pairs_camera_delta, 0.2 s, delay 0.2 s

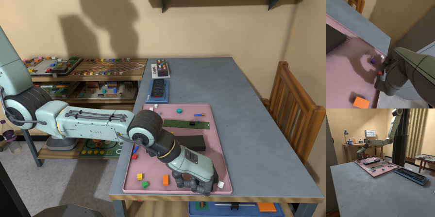R 94 233 661, 5 85 53, 99 1 -11, 6, tips 22 38 129, 24 74 130, 8 52 90, -14 48 79. Camera 1359, -3 -85 -52

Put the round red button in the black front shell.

position x=+0 y=+1 z=+0 grip=-6 thumb thumb_x=+0 thumb_y=+6 thumb_z=+0 index index_x=+1 index_y=-7 index_z=+0 middle middle_x=+0 middle_y=+0 middle_z=+0 ring ring_x=+0 ring_y=+0 ring_z=+0
